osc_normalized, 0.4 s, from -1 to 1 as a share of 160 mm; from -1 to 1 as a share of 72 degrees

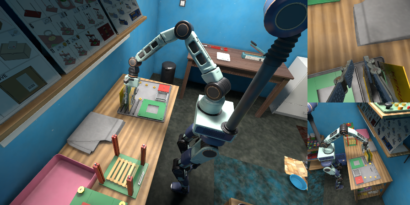R 560 14 159, 4 35 -94, 99 8 7, 29. Base. Camera 209 768 928, 16 -71 -68, -96 -28 7

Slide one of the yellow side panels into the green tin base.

[0.053, -0.454, 0.001, 0.000, -0.005, -0.001, 0.58, 0.000, 0.000, 0.000]
